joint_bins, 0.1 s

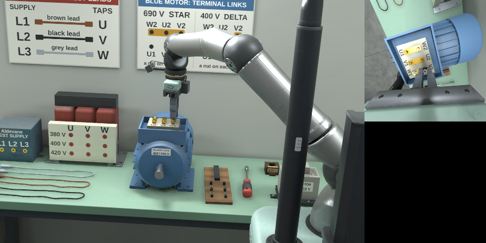R joints -76 44 -49 73 33 77 129, 441 458 246, 0 0 -100, 98 -19 0, 9. Torso joints 513. Camera -1182 352 800, 94 5 -34, 6 -100 4

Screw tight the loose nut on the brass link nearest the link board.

126 129 125 128 129 128 143 44 128
